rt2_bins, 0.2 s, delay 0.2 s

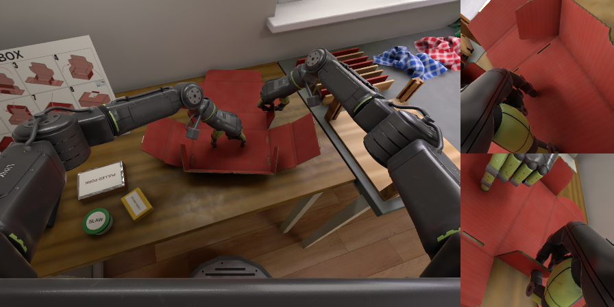R 627 -135 847, 15 -1 -99, 7 100 0, 0, tips 17 35 106, 19 50 108, 7 45 67, -10 40 59, -21 40 53. L 506 3 817, 1 -1 -100, 1 100 -1, 52, tips 15 1 125, 15 -90 125, 6 -43 73, -10 -40 64, -21 -39 59. Base. Head 0 57. Camera 92 1 1409, 54 0 -84, 0 -100 0

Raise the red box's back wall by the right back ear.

0 115 130 131 127 119 128 255 128 128 128 128 129 129 128 129 128 128 128 128 128 129 127 128 128 128 128 128 128 109 128 128 128 128 128 128 128 128 128 128 128 128 128 128 128 128 128 128 128 128
